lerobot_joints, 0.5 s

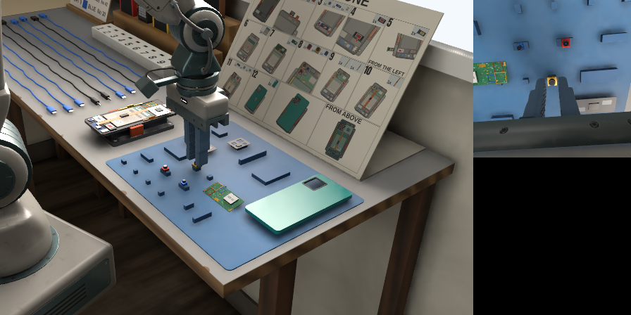R joints 29 1 -3 133 0 46 -14, 333 -173 29, 0 0 -100, 31 95 0, 16. Torso joints 389. Camera -329 -668 509, 73 46 -50, 55 -84 3
{"j1.pos": 29.3, "j2.pos": 0.7, "j3.pos": -3.1, "j4.pos": 132.9, "j5.pos": 0.1, "j6.pos": 46.2, "j7.pos": -14.5, "grip.pos": 14, "t1.pos": 388.6}

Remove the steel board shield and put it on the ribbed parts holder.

{"j1.pos": 22.9, "j2.pos": -1.1, "j3.pos": 2.9, "j4.pos": 129.2, "j5.pos": 0.0, "j6.pos": 51.6, "j7.pos": -2.0, "grip.pos": 45, "t1.pos": 388.6}
